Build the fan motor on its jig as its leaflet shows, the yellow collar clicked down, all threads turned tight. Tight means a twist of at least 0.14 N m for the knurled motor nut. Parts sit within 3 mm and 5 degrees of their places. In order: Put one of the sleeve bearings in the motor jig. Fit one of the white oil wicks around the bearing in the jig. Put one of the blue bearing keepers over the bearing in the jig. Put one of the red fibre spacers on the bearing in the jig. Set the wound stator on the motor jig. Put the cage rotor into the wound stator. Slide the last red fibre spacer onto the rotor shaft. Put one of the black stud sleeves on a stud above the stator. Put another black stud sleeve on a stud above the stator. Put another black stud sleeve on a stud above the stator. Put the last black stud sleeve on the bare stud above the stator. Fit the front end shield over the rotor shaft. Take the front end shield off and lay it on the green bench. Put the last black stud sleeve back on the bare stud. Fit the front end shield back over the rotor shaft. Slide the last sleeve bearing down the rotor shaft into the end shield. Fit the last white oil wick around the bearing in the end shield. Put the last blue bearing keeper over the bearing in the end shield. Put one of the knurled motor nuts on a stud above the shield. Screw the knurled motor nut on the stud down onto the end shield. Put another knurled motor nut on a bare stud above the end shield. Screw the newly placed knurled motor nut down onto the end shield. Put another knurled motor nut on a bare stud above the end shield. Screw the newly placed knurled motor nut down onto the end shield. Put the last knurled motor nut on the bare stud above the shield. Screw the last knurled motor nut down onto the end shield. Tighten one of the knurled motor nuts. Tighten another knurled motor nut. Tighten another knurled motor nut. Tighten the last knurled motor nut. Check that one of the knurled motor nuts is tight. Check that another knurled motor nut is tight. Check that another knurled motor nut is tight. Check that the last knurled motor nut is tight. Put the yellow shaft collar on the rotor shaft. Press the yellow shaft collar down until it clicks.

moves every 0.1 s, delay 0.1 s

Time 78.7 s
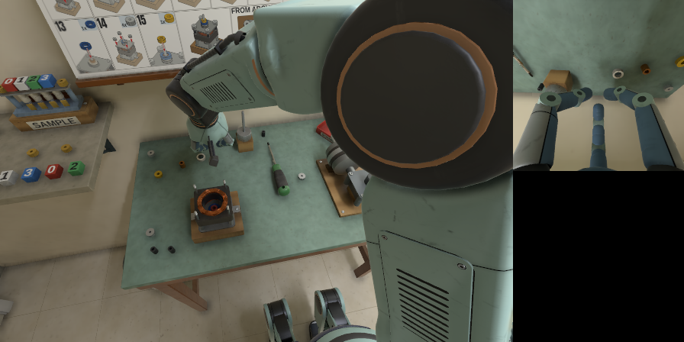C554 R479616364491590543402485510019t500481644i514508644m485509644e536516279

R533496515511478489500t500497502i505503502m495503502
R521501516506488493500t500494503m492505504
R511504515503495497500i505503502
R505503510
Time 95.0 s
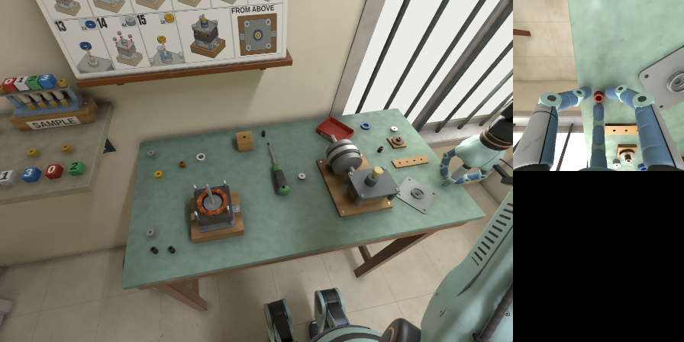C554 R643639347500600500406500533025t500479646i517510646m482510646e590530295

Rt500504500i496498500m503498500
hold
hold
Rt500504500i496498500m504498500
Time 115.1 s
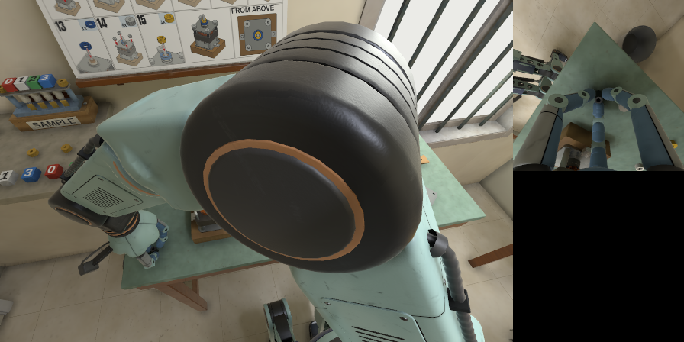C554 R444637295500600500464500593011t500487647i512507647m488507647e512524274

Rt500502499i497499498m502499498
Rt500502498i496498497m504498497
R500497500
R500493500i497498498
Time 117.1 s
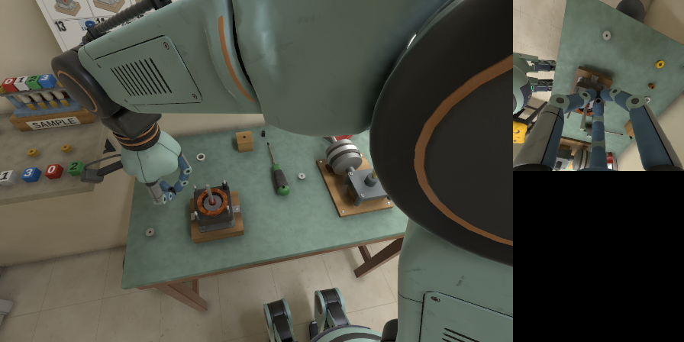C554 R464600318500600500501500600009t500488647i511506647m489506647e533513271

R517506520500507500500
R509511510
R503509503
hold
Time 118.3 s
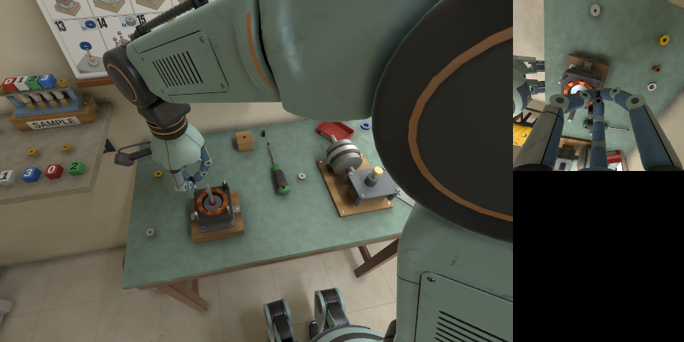C554 R469606323500600500507500600009t500488647i511506647m490507647e534514273

R500505500
R500509500
R500514500
R500516500i496499498m502498498
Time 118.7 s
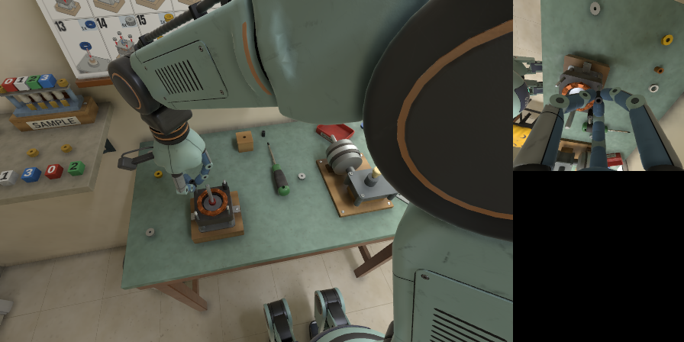C554 R469610323500600500507500600009t500488646i511506647m489507647e533515274

R500516500
R500512500
R500507500
hold
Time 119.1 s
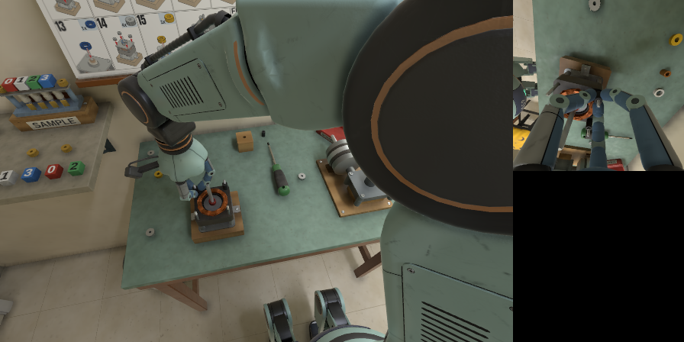C554 R469615323500600500507500600009t500488646i510506646m489506646e531516275

Rt500501499i498499499m503499499
Rt500501500i499500500m501500500
Rt500499500i501501500m499501500
Rt500497500i503502500m497502500
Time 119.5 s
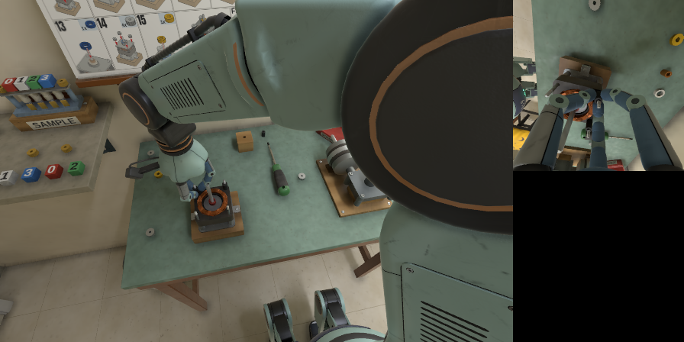C554 R469615323500600500507500600011t500487647i511507647m488507647e531516275

Rt500496500i503502500m497502500
Ri503502500
Rt500498500
Rt500499500
Ri501500500
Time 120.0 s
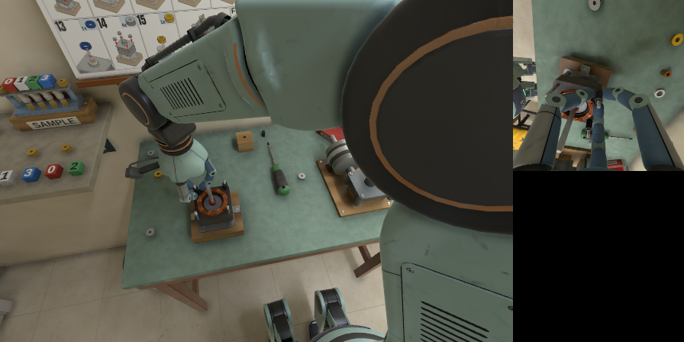C554 R469615323500600500507500600019t500483647i515509647m485508647e531516275

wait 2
R500488500
R500477500t500499500i501500500m499501500
R503470501
R508469503t500499500
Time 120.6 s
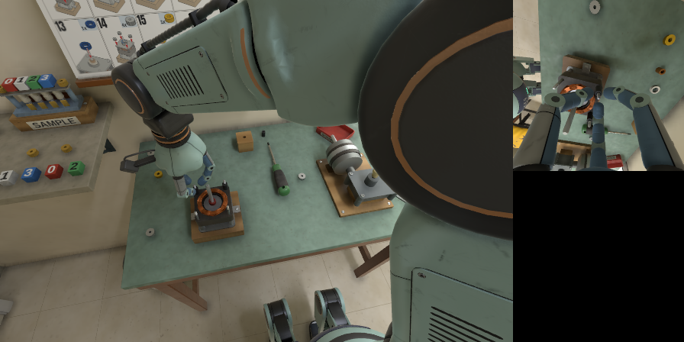C554 R469607323500600500507500600020t500482647i515509647m485509647e534514273

R522472508
R536477514
R549484519
R556490521500499499500
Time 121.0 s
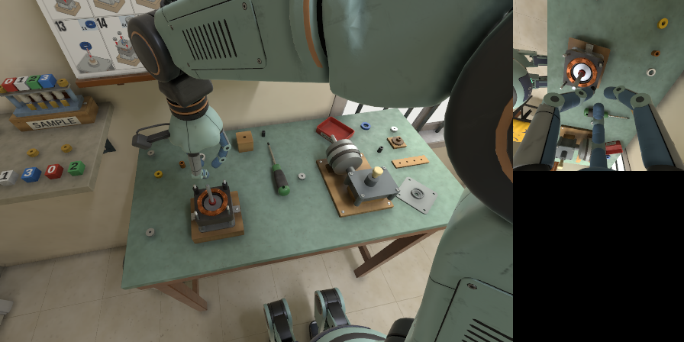C554 R483597329499600500507500600021t500482647i516509647m484509647e542511269

R559494522500498499500
R559498522
R560501523
R561503523500499499500
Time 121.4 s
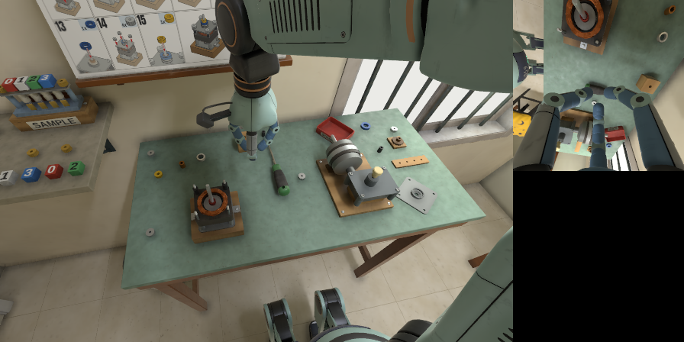C554 R509595339499600500505500600021t500482647i516509647m484509647e549509265

R559505523
R559507523500498499500
R560509524
R560511524501499499500
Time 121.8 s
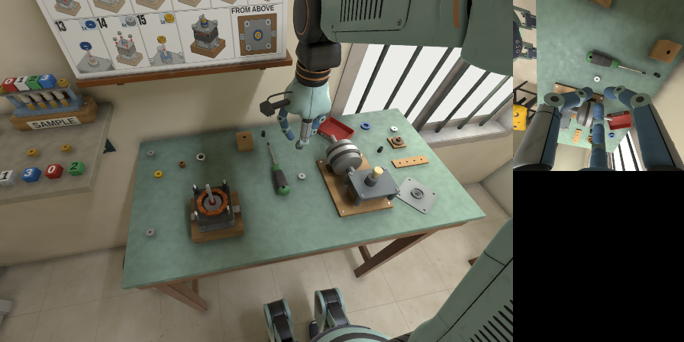C554 R535598349499600499503501600021t500482647i516509647m484509647e552509268

R560513523501499499500
R559514523
R559516523500499499500
R558517523
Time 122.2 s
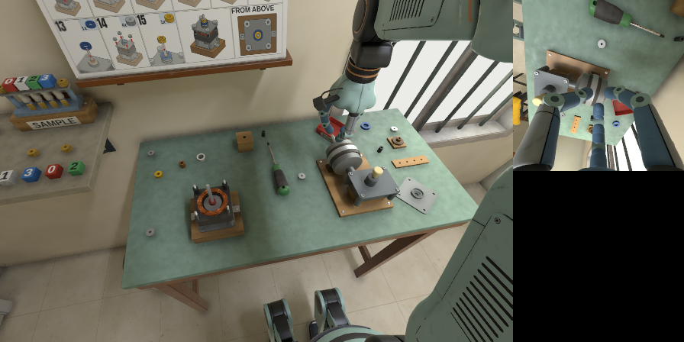C554 R560603358499600500501500600021t500482647i516509647m484509647e555512277

R558519523501499499500
R557522523501499499500
R556526522500499499500
R554529521500499499500
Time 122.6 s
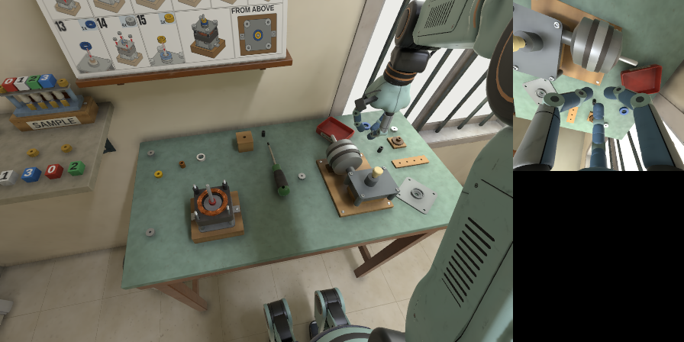C554 R585612368500600500500500600021t500482647i516509647m484509647e563520290

R546532518
R536533515501499500500
R522531509
R510526504
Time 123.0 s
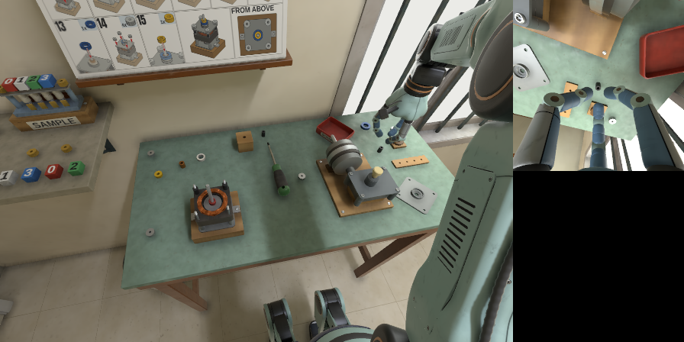C554 R601626374499600500499500600021t500482647i516509647m484509647e571528300

R502514501
R500505500500500499500
hold
hold
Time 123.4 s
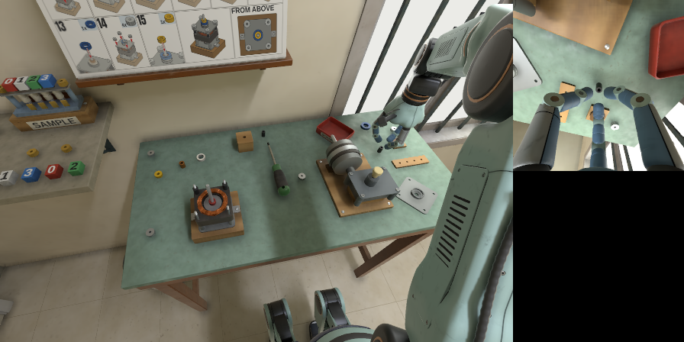C554 R602629374500600500499500600021t500482647i516509647m484509647e572530301

R500507500
R501515500
R501516500
R500513500
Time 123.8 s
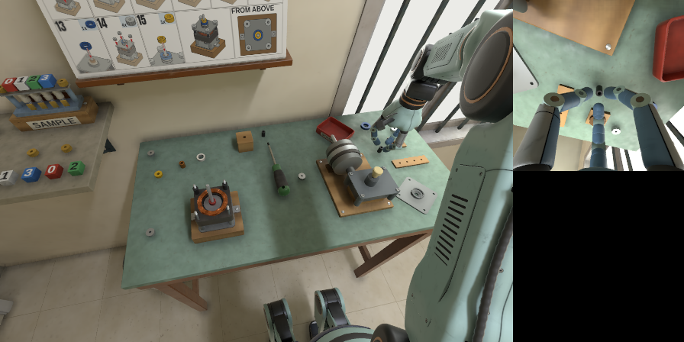C554 R602634374500600500499500600021t500482647i516509647m484509647e573531303

R500510501
R500507501
hold
hold
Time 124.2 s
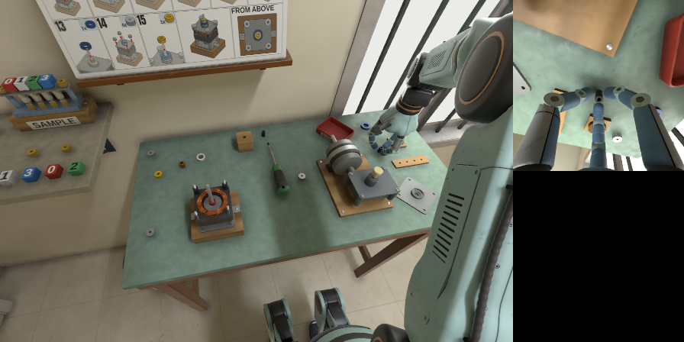C554 R602637374500600500499500600021t500482647i516509647m484509647e573532304

Rt500505500i495498500m504497500
hold
Rt500505500i495497500m504497500
Rt500505500i495497500m505497500
Rt500505500i495497500m505497500
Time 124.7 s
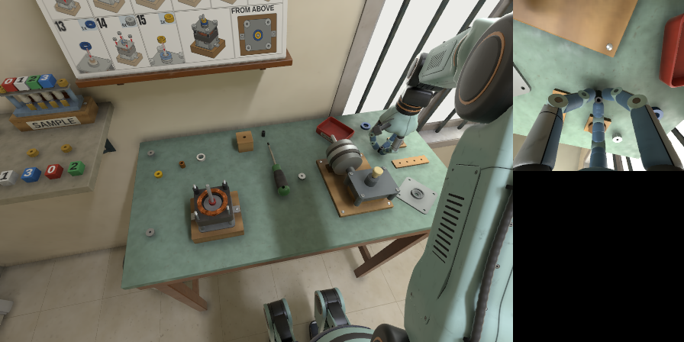C554 R602637374500600500499500600011t500487647i511507647m488507647e573532304

Rt500501499i498499499m502499499
Rt500502498i496498497m503498497
R500498500
R500493500
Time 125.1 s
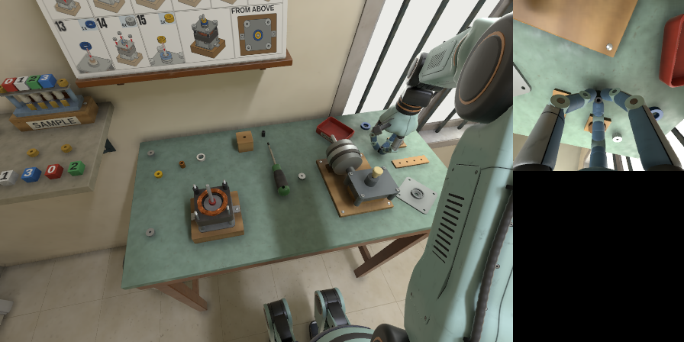C554 R602637374500600500499500600009t500487647i510506647m489506647e573532304

R500487500i497498498
R500484500
R500488500
hold
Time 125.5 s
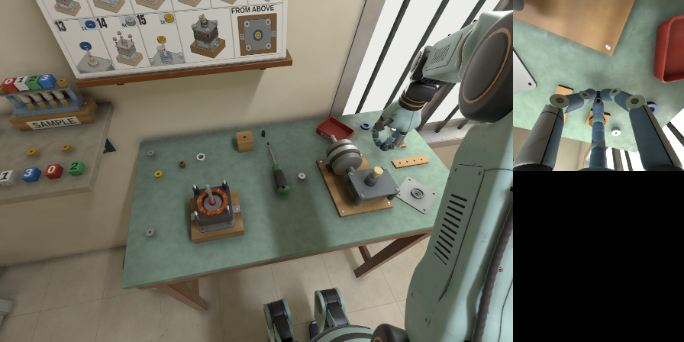C554 R602631375500600500499500600009t500488646i510506647m489506646e572530302

hold
hold
R496490498
R490478495500501500500
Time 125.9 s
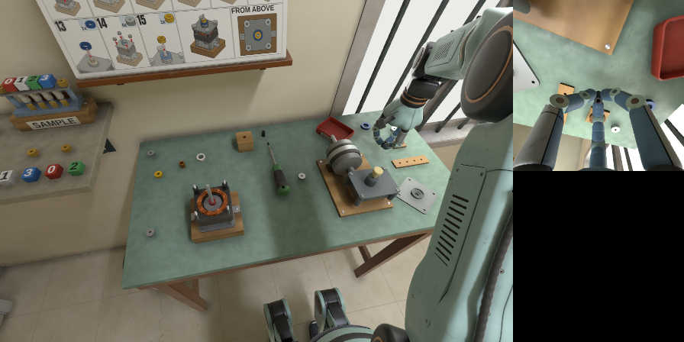C554 R601630374500600500499500600009t500488646i510506647m489506646e572530301

R477469488500503500500
R464466481500505500500
R454468476500506500500
R449471474500507500500
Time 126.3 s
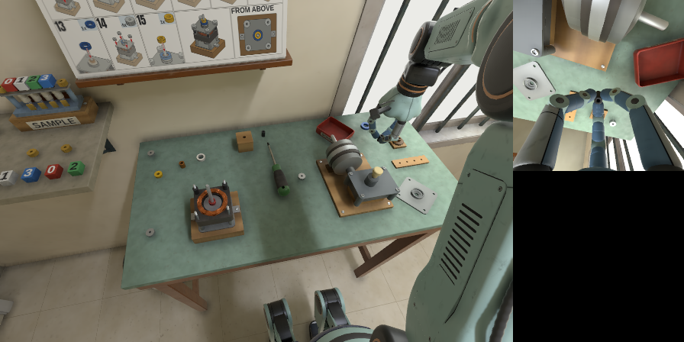C554 R587616367500600501505499600009t500488646i510506647m489506646e564520290

R446474472499507500500
R445476471499507501500
R445479471499507501500
R445481472499508501500
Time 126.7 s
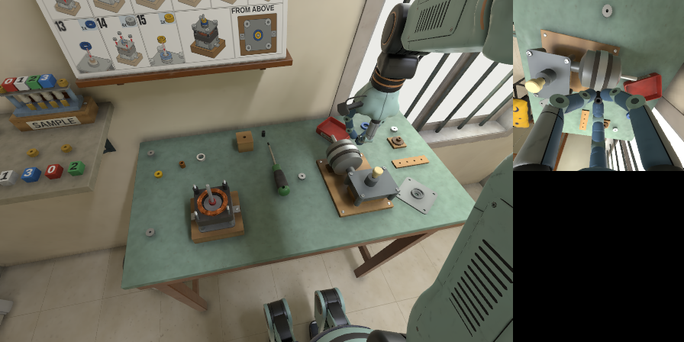C554 R564606355501600501516499599009t500488646i510506647m489506646e555511274

R443483472500508500500
R443484471500508500500
R443485471499508501500
R443487471499508501500
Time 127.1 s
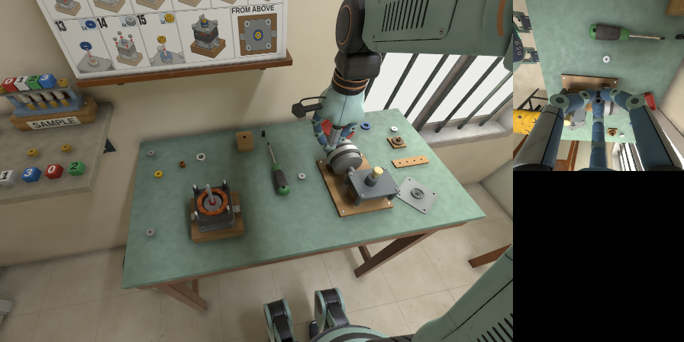C554 R540598342501600501527499596009t500488646i510506647m489506646e553507261

R442489470499508501500
R442490470499508501500
R441491471500508501500
R441493471500508501500
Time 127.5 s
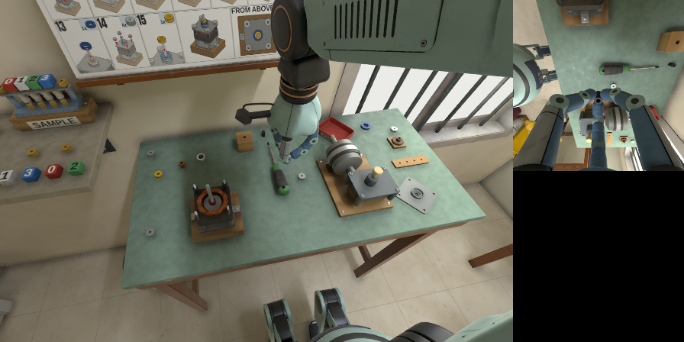C554 R515594329501600501539499592009t500488646i510506647m489506646e554506256

R441496471499508501500
R441499471499508501500
R440502470500508501500
R442506471500507501500
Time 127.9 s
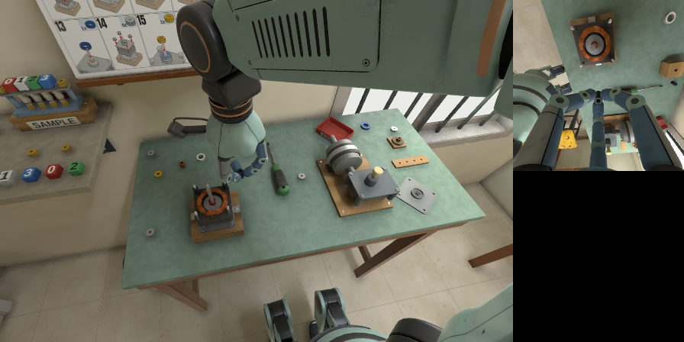C554 R490593316501600501549499587009t500488646i510506647m489506646e551507259

R449513474499506501500
R458519479499505501500
R474521487499504501500i497498499m502499499
R489521495
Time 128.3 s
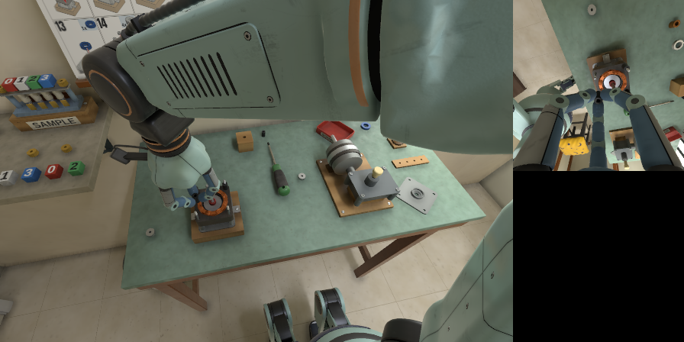C554 R473600307501600500556499583009t500488646i510506647m489506646e543509264

R497513499500500501500
R499505500
hold
hold
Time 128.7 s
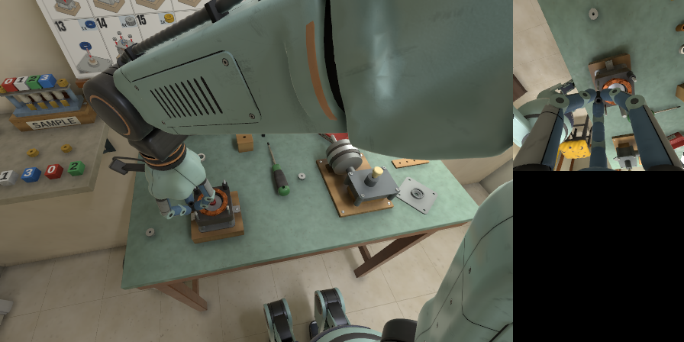C554 R472603307500600500556500583009t500488646i511506647m488506646e541510265

R499503500
R499507500
R499508500
R500506500
R500505500
